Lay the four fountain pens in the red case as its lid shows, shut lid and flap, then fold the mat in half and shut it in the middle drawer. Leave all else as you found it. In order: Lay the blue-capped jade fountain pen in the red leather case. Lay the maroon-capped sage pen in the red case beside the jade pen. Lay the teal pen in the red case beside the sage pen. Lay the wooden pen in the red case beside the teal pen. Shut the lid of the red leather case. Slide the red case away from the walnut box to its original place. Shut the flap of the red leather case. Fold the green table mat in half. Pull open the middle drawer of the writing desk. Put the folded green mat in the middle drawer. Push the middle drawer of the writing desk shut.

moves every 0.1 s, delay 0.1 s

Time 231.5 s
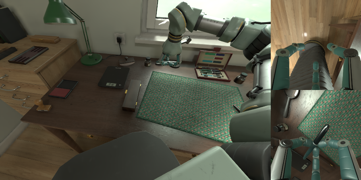C546 R546586384503598519485520403012t500482633i512507632m491505632e599536328 L377587261500600500462500593071t500544647i537478647m463478647e358547196 E477546

hold
hold
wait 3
R499498499
R498498499
hold
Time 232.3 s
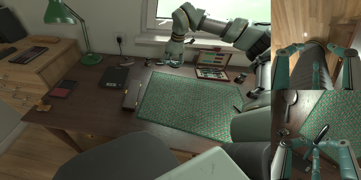C546 R547586385503598520482520404012t500482633i512507632m491505632e600536328 L377587261500600500462500593071t500544647i537478647m463478647e358547196 E477546

hold
hold
hold
B499498500
B494491500
B488482500
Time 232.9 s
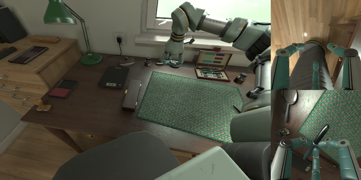C546 R547586384504598520483520404012t500482633i512507632m491505632e601536328 L377587261500600500462500593071t500544647i537478647m463478647e359547196 E477546

B481472500
B475463499
B469455499
B465449499
B463445499
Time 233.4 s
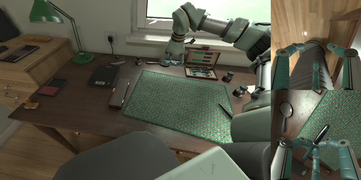C546 R548586384503598520482520404012t500482633i512507632m491505632e600536328 L377587261500600500462500593071t500544647i537478647m463478647e358547196 E477546

B462443499
B461443499
B462444499
B464447499
B468451500
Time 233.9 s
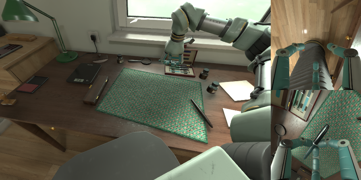C546 R547586385503598520482520404012t500482633i512507632m491505632e599536328 L377586261500600500462500593071t500544647i537478647m463478647e357547197 E477546

B472458500
B477466499
B483475499
B490485500
hold
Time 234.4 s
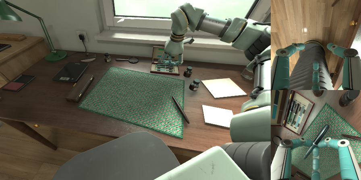C546 R546586385503598520482520404012t500482633i512507632m491505632e597536329 L376586261499600500462500593071t500544647i537478647m463478647e356548197 E477546

R498498500
hold
hold
hold
hold
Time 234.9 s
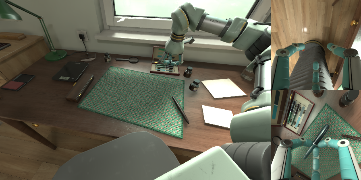C546 R547586385503598520482520404012t500482633i512507632m491505632e600536328 L377587261500600500462500593071t500544647i537478647m463478647e358547196 E477546

hold
hold
R501509506
R503521514
R505537525
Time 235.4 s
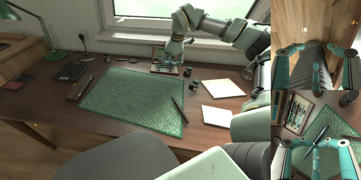C546 R548588386503598520483520404012t500482633i512507632m491505632e599537329 L377587261500600500462500593071t500544647i537478647m463478647e358547197 E477546

R507547535
R508550543
R508547548
R509539551
R510531551
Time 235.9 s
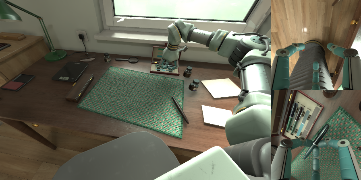C546 R550607403503598519482519403012t500482633i512507632m491505632e591546335 L377587261500600500462500593071t500544647i537478647m463478647e358547196 E477546

R509522545
R507514536
R505507523
R503502513
Ri500497499m501497499
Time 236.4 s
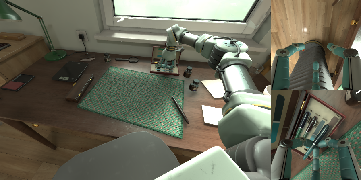C546 R553613416503598519483519403012t500482633i512507632m491505632e579550340 L377587261500600500462500593071t500544647i537478647m463478647e358547196 E477546

hold
hold
R500499499t500504498i497499498m503498497
hold
hold
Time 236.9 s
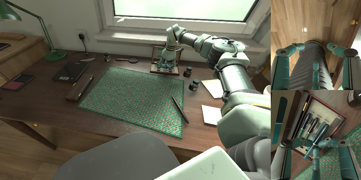C546 R553613417503598520482520404011t500482633i512507631m492506631e579550340 L377587261500600500462500593071t500544647i537478647m463478647e358547196 E477546

R501509500
R501519501500500499500
R501525502
R501524503
R501516502
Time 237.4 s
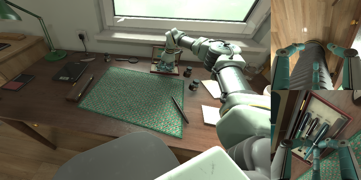C546 R553620418504598519483520404011t500483633i511507631m493506631e577554341 L377587261500600500462500593071t500544647i537478647m463478647e358547196 E477546

hold
hold
hold
hold
Rt500503498i499498499m501498499
Rt500501499i501500500m497500500
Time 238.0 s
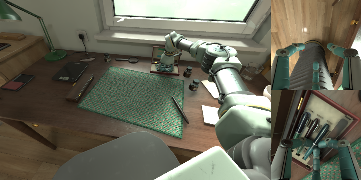C546 R553622418504598520483520404011t500483633i511507631m493506631e576555341 L377587261500600500462500593071t500544647i537478647m463478647e358547196 E477546

Rt500499499i504502501m493502501
Rt500499500i505502502m492503502
Rt500499500i505502502m492503502
Ri503501501m495502501
R500492497i501500500m498501500
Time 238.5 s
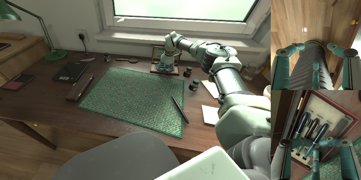C546 R553622418504598520483520404022t500481632i516510633m483510633e576555341 L377587261500600500462500593071t500544647i537478647m463478647e358547196 E477546

R500480494
R498469483
R495464466
R492465447500499500500
R490470432499498500500
